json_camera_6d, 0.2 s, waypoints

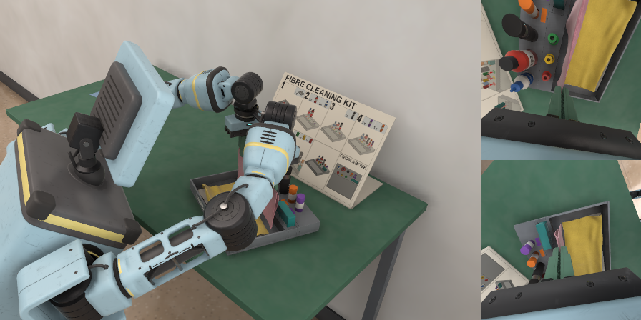R 85 68 1279, -5 83 56, -92 18 -35, 2. L 12 -24 1420, -3 82 56, -91 20 -35, 2. Base. Camera 920, 6 -83 -56
{"right": {"position": [0.085, 0.068, 1.279], "rotation": [0.388, 0.532, -0.752, -0.920, 0.177, -0.349], "gripper": 0.002}, "left": {"position": [0.012, -0.024, 1.420], "rotation": [0.405, 0.528, -0.747, -0.914, 0.204, -0.352], "gripper": 0.002}, "base": [0.000, 0.000, 0.000]}

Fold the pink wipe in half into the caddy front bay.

{"right": {"position": [0.081, 0.077, 1.284], "rotation": [0.388, 0.533, -0.752, -0.921, 0.207, -0.329], "gripper": 0.004}, "left": {"position": [0.004, -0.016, 1.422], "rotation": [0.403, 0.529, -0.747, -0.915, 0.234, -0.329], "gripper": 0.003}, "base": [0.000, 0.000, 0.000]}
